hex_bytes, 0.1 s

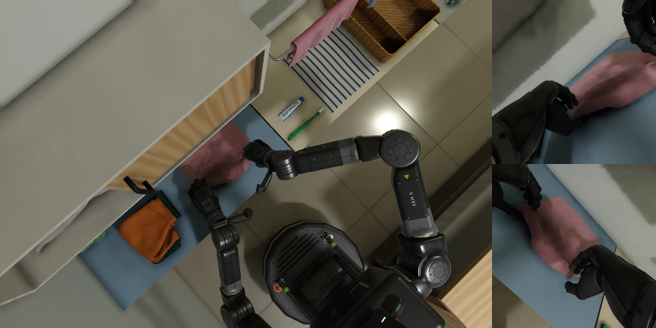R 35 1139 153, 5 100 -4, -81 6 58, 24, tips 15 27 125, 21 67 125, 4 66 126, -13 67 122, -27 69 109. L -141 1154 55, -23 90 37, 46 43 -78, 26, tips 15 -28 124, 21 -69 125, 4 -69 125, -13 -67 122, -28 -69 109. Base. Camera 1179, 0 99 12, 100 0 0

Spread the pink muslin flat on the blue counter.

800800800800800800BEE8008008008008008008008008008008008008008008007FC80480B80E7FD802CAA80080080080080080080080D800800800800800800800800800800
